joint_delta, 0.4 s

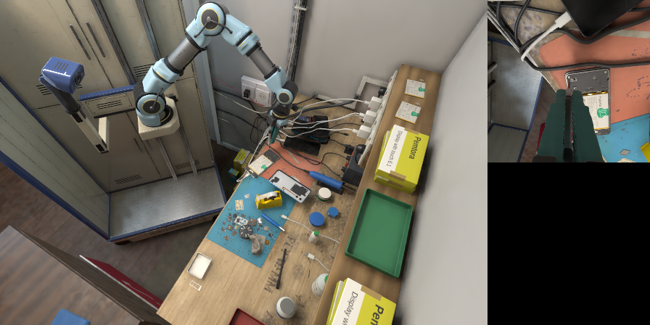R joints -3 44 -37 98 -160 -56 -53, 619 -360 75, -21 -5 -98, 21 -98 0, 7. Torso joints 589. Camera 317 -1052 970, 14 56 -82, 96 -28 -3

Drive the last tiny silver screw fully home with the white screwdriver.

R502506501499507502506493
